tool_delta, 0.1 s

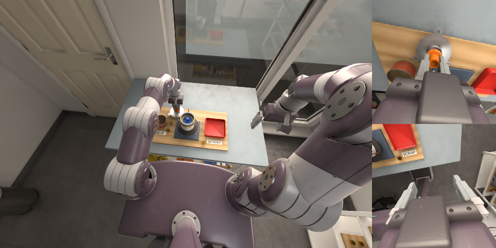R 339 518 283, 0 100 0, 99 0 -12, 94. L -67 801 587, 1 100 0, 99 0 -12, 25. Base. Head 7 60. Camera 882, 0 87 49, 100 0 0

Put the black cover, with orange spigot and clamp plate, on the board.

R499500500 L500501509500501500476 B500500500
